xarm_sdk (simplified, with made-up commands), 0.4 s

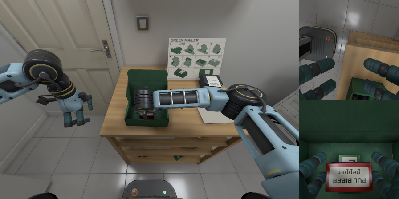R 473 16 56, 50 -2 -86, -3 -100 0, 72, tips 19 -44 131, 19 44 131, -19 45 131, -19 -46 131. L 362 260 151, 0 0 -100, 98 18 0, 38, tips 19 27 111, 19 -27 112, -19 -27 111, -19 27 112. Base. Head 0 47. Camera 133 2 500, 68 0 -73, 0 -100 0
right.set_servo_cartesian([472.8, 16.5, 55.9, 179.8, -30.3, -1.9])
right.set_gripper_position(545)
right.move_thumb(18.6, -44.0, 131.3)
right.move_index(18.6, 43.9, 131.3)
right.move_middle(-18.6, 45.2, 130.8)
right.move_ring(-18.6, -45.5, 131.0)
left.set_servo_cartesian([362.2, 259.5, 150.6, 179.8, -0.2, 100.4])
left.set_gripper_position(289)
left.move_thumb(18.6, 27.1, 111.4)
left.move_index(18.6, -27.1, 111.5)
left.move_middle(-18.6, -27.1, 111.4)
left.move_ring(-18.6, 27.3, 111.6)
base.move(0.0, 0.0, 0.0)
head.move(-0.1, 47.0)

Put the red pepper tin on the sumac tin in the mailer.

right.set_servo_cartesian([472.6, 14.3, 55.4, 180.0, -30.3, -2.0])
right.set_gripper_position(549)
right.move_thumb(18.6, -44.0, 131.5)
right.move_index(18.6, 44.2, 131.3)
right.move_middle(-18.6, 24.5, 129.7)
right.move_ring(-18.6, -24.2, 129.9)
left.set_servo_cartesian([362.2, 259.3, 150.6, 179.8, -0.2, 100.4])
left.set_gripper_position(288)
left.move_thumb(18.6, 27.6, 111.3)
left.move_index(18.6, -27.5, 111.9)
left.move_middle(-18.6, -28.0, 111.6)
left.move_ring(-18.6, 27.7, 111.4)
head.move(0.0, 47.0)
